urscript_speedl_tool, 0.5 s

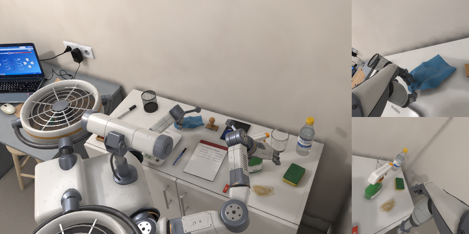R 214 1070 807, 0 100 0, 96 0 29, 96, tips 15 -12 123, 21 106 124, 4 106 125, -13 107 122, -28 104 102. L -108 1278 1235, -1 100 1, 20 1 -98, 25, tips 15 -27 124, 24 -66 125, 7 -67 125, -10 -40 66, -21 -39 60. Camera 1303, -7 70 71, 100 10 0

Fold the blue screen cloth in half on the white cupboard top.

speedl(in_tool([0.000, 0.000, 0.000, 0.00, 0.00, 0.00]), a=5) # right
rq_move(0) # right
set_thumb([0.000, 0.000, 0.000]) # right
set_index([0.000, 0.000, 0.000]) # right
set_middle([0.000, 0.000, 0.000]) # right
set_ring([0.000, 0.000, 0.000]) # right
set_little([0.000, 0.000, 0.000]) # right
speedl(in_tool([0.000, 0.000, 0.022, 0.00, 0.00, 0.00]), a=5) # left
rq_move(189) # left
set_thumb([0.000, 0.000, 0.000]) # left
set_index([-0.001, -0.002, -0.001]) # left
set_middle([0.000, 0.000, 0.000]) # left
set_ring([0.000, 0.000, 0.000]) # left
set_little([0.000, 0.000, 0.000]) # left
